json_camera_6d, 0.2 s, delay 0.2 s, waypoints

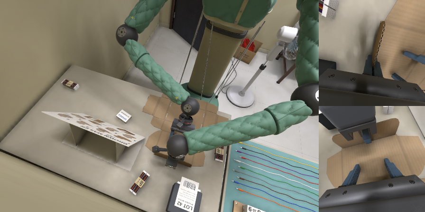R 93 193 859, -25 91 32, -94 -31 14, 70. L 61 262 813, -5 52 85, 33 -79 51, 2. Base. Camera 1641, 5 -53 -84
{"right": {"position": [0.093, 0.193, 0.859], "rotation": [-0.230, 0.265, -0.937, -0.939, -0.312, 0.142], "gripper": 0.070}, "left": {"position": [0.061, 0.262, 0.813], "rotation": [-0.942, -0.307, 0.136, 0.332, -0.794, 0.509], "gripper": 0.002}, "base": [0.000, 0.000, 0.000]}

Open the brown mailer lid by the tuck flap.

{"right": {"position": [0.093, 0.183, 0.853], "rotation": [-0.231, 0.273, -0.934, -0.940, -0.309, 0.142], "gripper": 0.070}, "left": {"position": [0.063, 0.265, 0.814], "rotation": [-0.943, -0.305, 0.133, 0.329, -0.789, 0.519], "gripper": 0.000}, "base": [0.000, 0.000, 0.000]}
